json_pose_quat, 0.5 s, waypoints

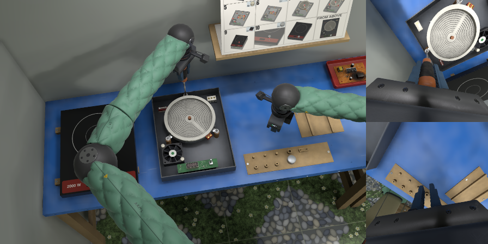R 656 -122 118, 0 0 -100, 74 -67 0, 14. L 923 149 199, -1 0 -100, -64 77 0, 29. Base. Camera 105 317 1415, 46 -8 -89, -26 -96 -5
{"right": {"position": [0.656, -0.122, 0.118], "rotation": [0.000, 0.913, 0.408, -0.002], "gripper": 0.014}, "left": {"position": [0.923, 0.149, 0.199], "rotation": [0.003, 0.338, -0.941, -0.001], "gripper": 0.029}, "base": [0.000, 0.000, 0.000]}

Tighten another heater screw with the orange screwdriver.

{"left": {"position": [0.923, 0.148, 0.205], "rotation": [0.002, 0.490, -0.872, 0.001], "gripper": 0.000}}
